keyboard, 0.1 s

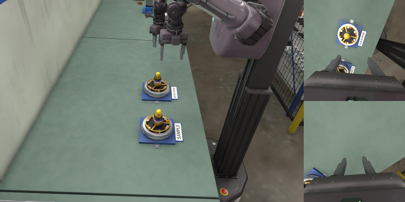R 63 639 1343, 0 100 0, 60 0 80, 47. L 112 526 977, 0 100 0, 99 0 16, 80. Base. Camera 762, 3 62 78, 100 -5 0

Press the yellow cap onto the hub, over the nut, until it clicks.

L> d1 r1 s1
